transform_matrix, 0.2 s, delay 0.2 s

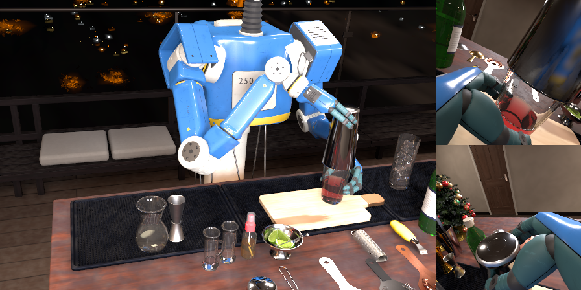R 444 133 298, -1 79 -61, 100 1 0, 64, tips 16 8 125, 21 86 126, 4 87 125. L 442 149 80, 39 -84 -38, -91 -42 -1, 63, tips 15 -7 124, 21 -85 125, 4 -84 125. Camera 1451 -582 770, -85 30 -44, 31 95 5
right matrix: -0.002 1.000 -0.007 0.444 0.607 0.007 0.794 0.133 0.794 -0.003 -0.607 0.298; gripper: 0.064; thumb: 0.016 0.008 0.125; index: 0.021 0.086 0.126; middle: 0.004 0.087 0.125
left matrix: 0.153 -0.907 0.392 0.442 -0.345 -0.420 -0.839 0.149 0.926 -0.006 -0.377 0.080; gripper: 0.063; thumb: 0.015 -0.007 0.124; index: 0.021 -0.085 0.125; middle: 0.004 -0.084 0.125

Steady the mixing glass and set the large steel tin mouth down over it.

right matrix: -0.002 1.000 -0.007 0.445 0.607 0.007 0.794 0.133 0.794 -0.002 -0.607 0.285; gripper: 0.049; thumb: 0.017 0.031 0.121; index: 0.020 0.071 0.124; middle: 0.004 0.079 0.124
left matrix: 0.153 -0.907 0.392 0.442 -0.345 -0.421 -0.839 0.149 0.926 -0.006 -0.377 0.080; gripper: 0.048; thumb: 0.018 -0.038 0.120; index: 0.021 -0.067 0.124; middle: 0.004 -0.074 0.123
